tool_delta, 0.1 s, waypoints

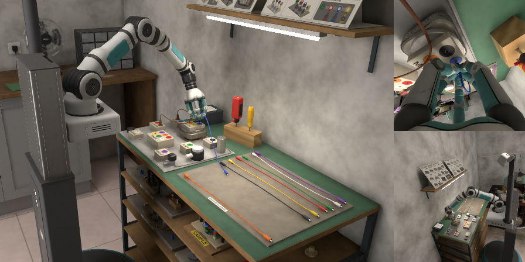R 30 701 1878, 28 89 -36, 58 -46 -67, 6, tips 0 -10 142, 10 -3 146, 7 8 144, -7 9 144, -10 -4 145. Base. Camera 817, 1 38 92, 100 -2 0

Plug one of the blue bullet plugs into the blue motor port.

R500495511500500500520t500512493i458516449m470472458r529470456l541516451 B500500500
